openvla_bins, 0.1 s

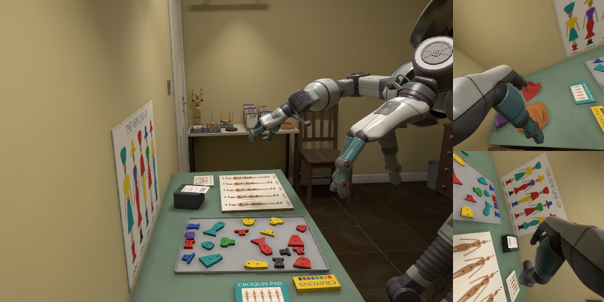R 135 -45 1511, -47 69 55, -77 -1 -64, 29, tips 24 24 133, 25 92 135, 8 54 93. L 282 59 680, 0 97 25, 93 -9 35, 119, tips 22 14 152, 30 -130 154, 6 -130 154. Base. Camera 645, -2 -96 -26

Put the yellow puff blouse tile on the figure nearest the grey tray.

129 129 132 127 131 128 62 128 128 128 128 128 128 128 128 128 128 128 128 128 128 128 255 128 128 128 128 128 128 128 128 128 128 128 128
